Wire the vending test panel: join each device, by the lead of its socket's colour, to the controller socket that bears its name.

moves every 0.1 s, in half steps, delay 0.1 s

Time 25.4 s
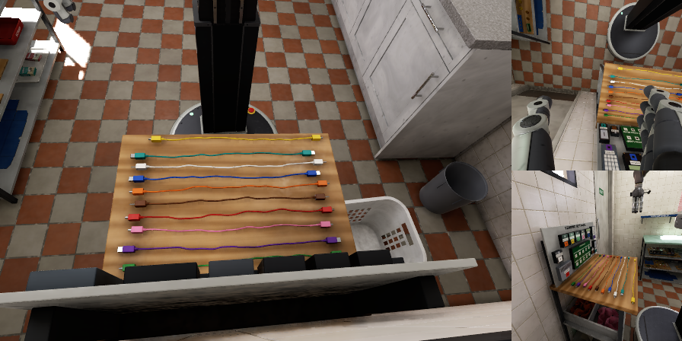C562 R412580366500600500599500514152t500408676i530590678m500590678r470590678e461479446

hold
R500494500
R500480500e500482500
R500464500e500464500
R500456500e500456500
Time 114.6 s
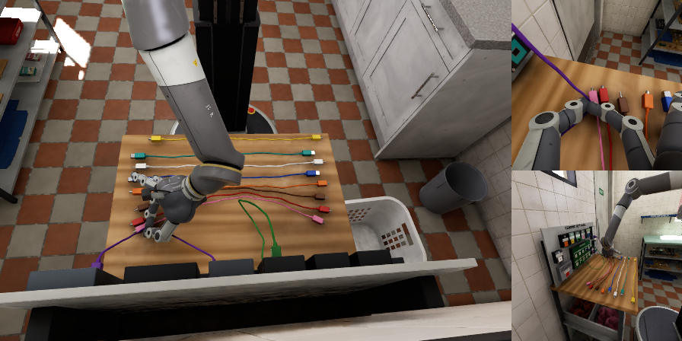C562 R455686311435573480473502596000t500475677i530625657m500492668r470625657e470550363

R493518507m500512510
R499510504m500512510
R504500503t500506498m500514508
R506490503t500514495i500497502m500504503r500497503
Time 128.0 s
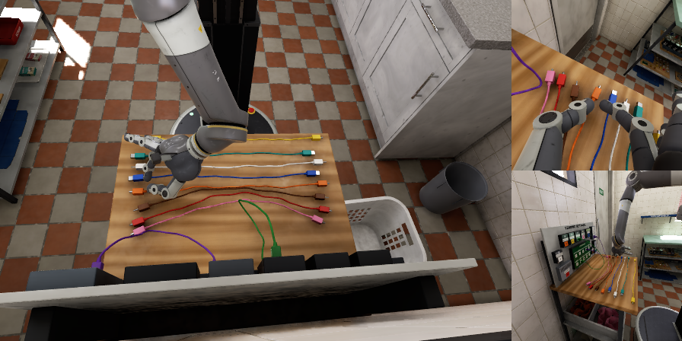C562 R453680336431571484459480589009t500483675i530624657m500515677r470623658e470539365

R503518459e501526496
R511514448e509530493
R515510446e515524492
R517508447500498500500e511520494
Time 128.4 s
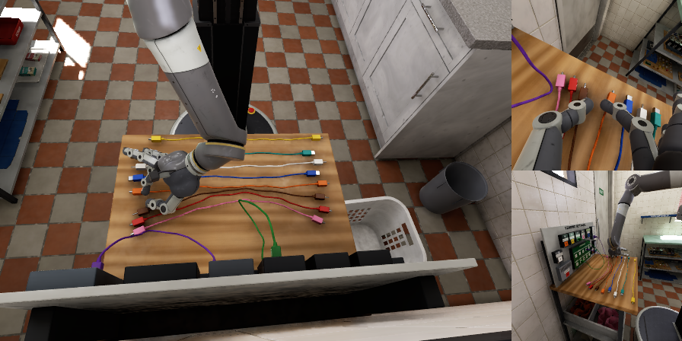C562 R454684326431571484459480589011t500482676i530625657m500516678r470625657e470545364

R516504452
R512502456
R511500458
R507500461
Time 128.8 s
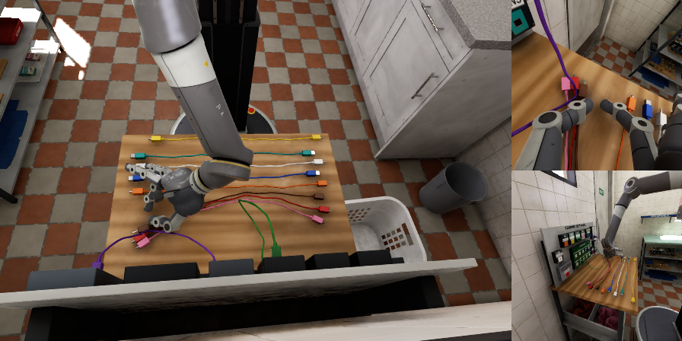C562 R457685316431570484458479588011t500482676i530625657m500516678r470625657e474549362

R496500468
R484500474
R477498477
R475498481e486506504
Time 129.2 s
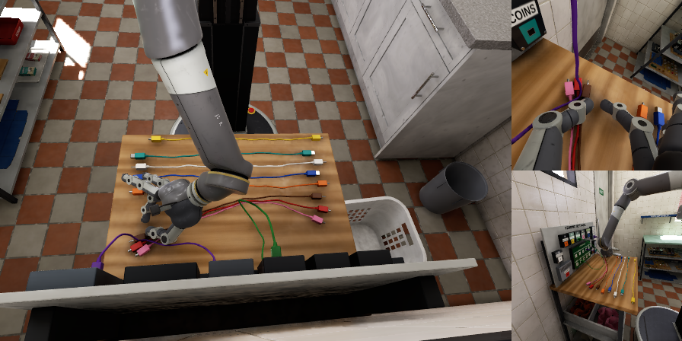C562 R456685309431571484458479588010t500482676i530625657m500516678r470625657e475551362

R480500488e484504502
R487500494t500499501e488504504
hold
Rt500499501
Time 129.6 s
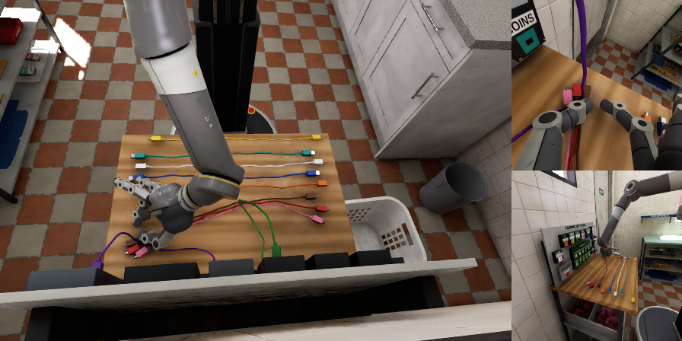C562 R452685306431571483458480588011t500482676i530625657m500516678r470625657e472552363

hold
hold
R508498497t500498500
R515496492
R519498487
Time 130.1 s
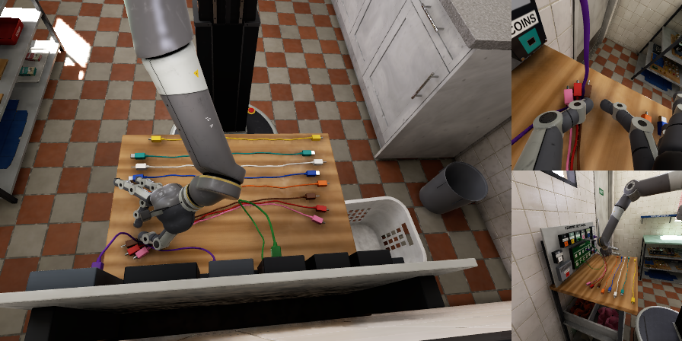C562 R453685306431571483458480588011t500482676i530625657m500516678r470625657e472552363

R519500487t500500499
R513506490t500501500
R509510493
R503510496t500501500
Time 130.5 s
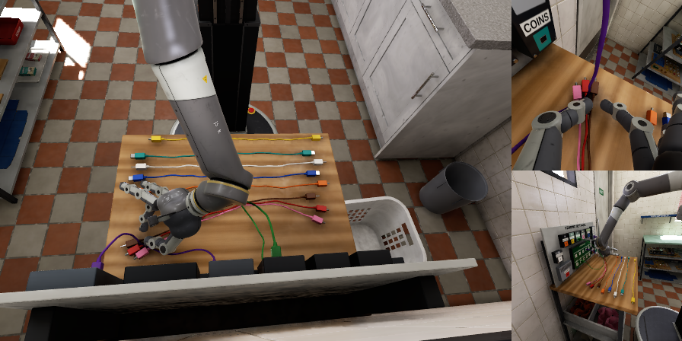C562 R457685303431571484458480588012t500481676i530625657m500516678r470625657e475554362

R502510498
R500508500
hold
Rt500498501
hold
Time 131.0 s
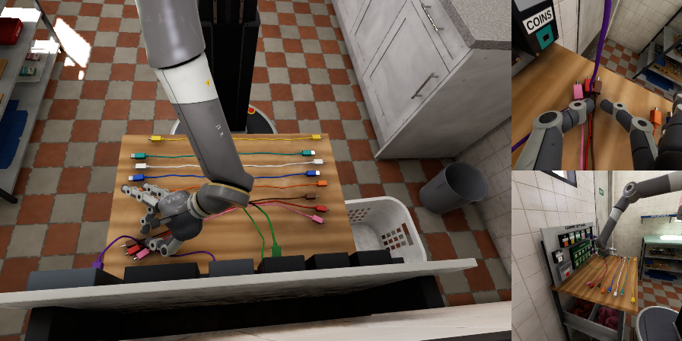C562 R457686303431570483458480588009t500483675i530625657m500516678r470625657e476556361

Rt500497501
R499506504
R497506510
R497506521t500497502
R494508529t500497501
R494508531t500498501
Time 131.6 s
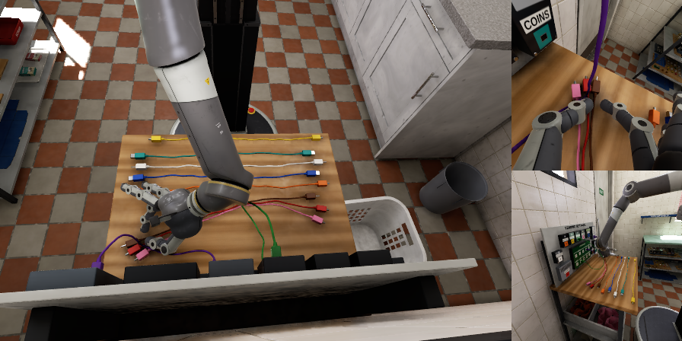C562 R457686304431570483458480589011t500481676i530625657m500516678r470625657e476555361

R492508533
R492510533e484498502
R494510531t500501500
R495510527
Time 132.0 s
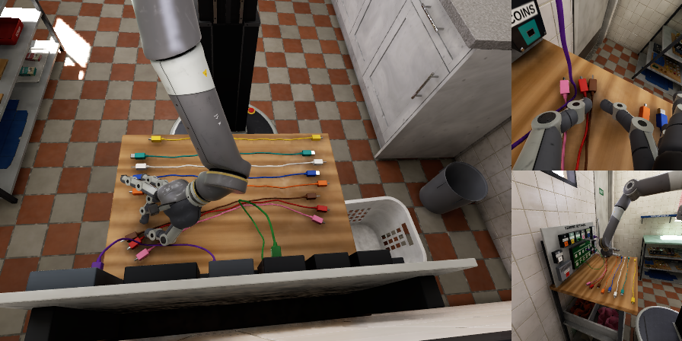C562 R456686310431570482458481589013t500480676i530625657m500516678r470625657e474552362

R496510517
Rt500502500
hold
hold
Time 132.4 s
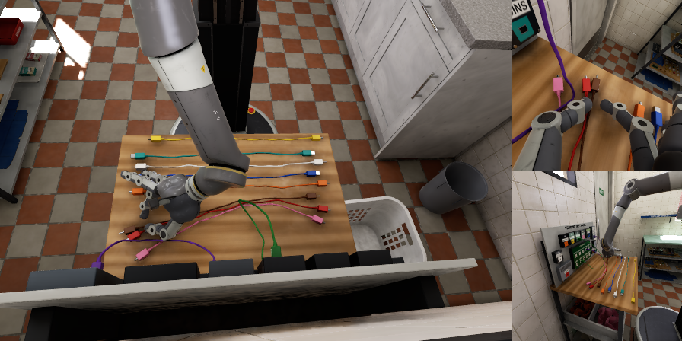C562 R455686312431570482458481589013t500480676i530625657m500516678r470625657e473551362

R494508519t500502500
R494508531506502501500
R493508537508502503500
R493508539508500503500
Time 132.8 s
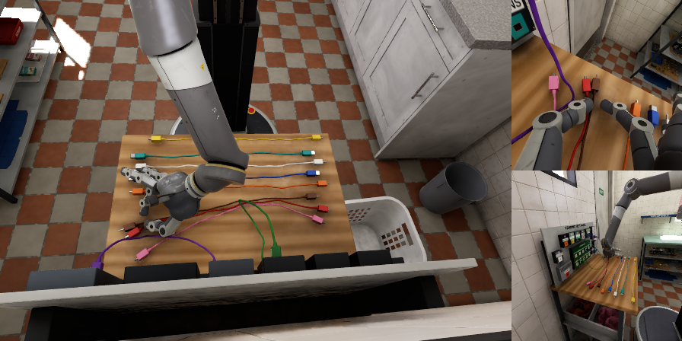C562 R455686315431570483458480589011t500482676i530625657m500516678r470625657e473550362

R493508541508500501500
R493506541508502501500
R493506539e490500503
R496506531506500501500
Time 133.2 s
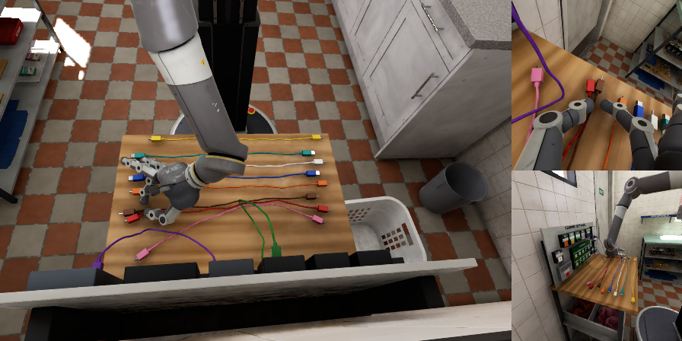C562 R453686323429569486458475588010t500483676i530625657m500516678r470625657e473549363

R498500514t500499500
R500494498
R507490477500502500500
R517492461496500499500
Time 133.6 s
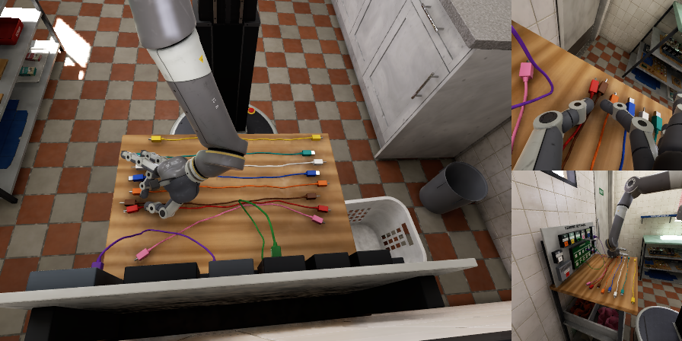C562 R453686326429569487459473587010t500482676i530625657m500516678r470625657e472548363

R522498453496500497500e510508497
R524502450496500497500e508514497
R524502450494500497500e515516494
R522502453494500499500e517520494
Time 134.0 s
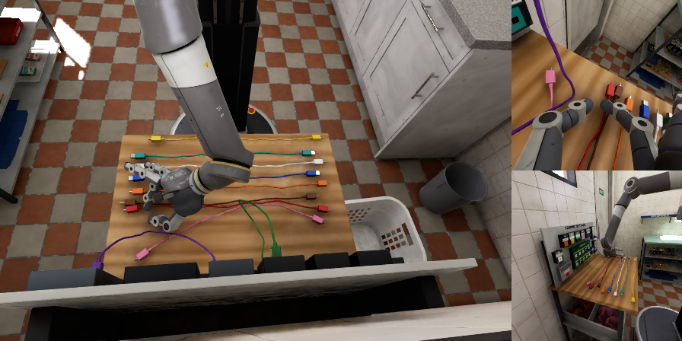C562 R457685316430570486458477588011t500482676i530625657m500516678r470625657e474550362

R519502457
R511502462
R506502469
R507506475
